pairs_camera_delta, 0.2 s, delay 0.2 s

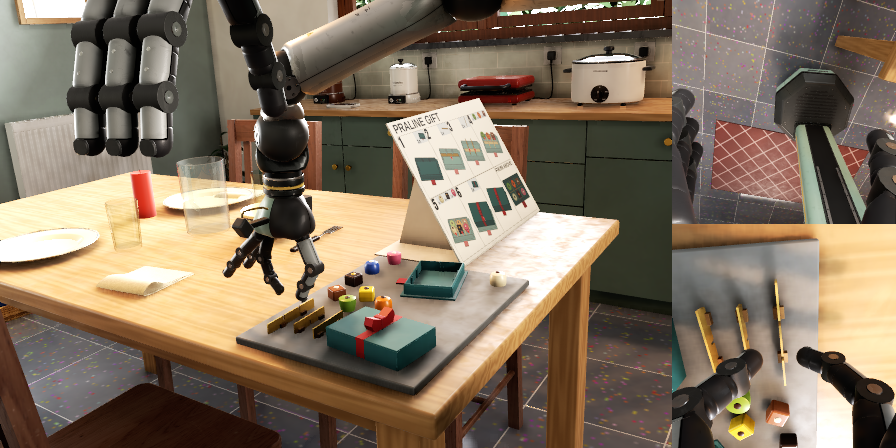R -73 95 980, 2 95 30, -82 -16 56, 26, tips 0 -26 145, 23 102 130, 0 17 146, -23 102 130. L -79 -72 398, 7 96 28, 44 -28 85, 126, tips 0 76 145, 23 -74 147, 0 -74 147, -23 -74 147. Base. Camera 424, -7 -96 -28

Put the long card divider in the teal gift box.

R: position x=+3 y=+18 z=+5 grip=-10 thumb thumb_x=+0 thumb_y=+6 thumb_z=+0 index index_x=+0 index_y=+1 index_z=-1 middle middle_x=+0 middle_y=-3 middle_z=+0 ring ring_x=+0 ring_y=+1 ring_z=-1 | base forward=+0 left=+0 turn_left=+0.0
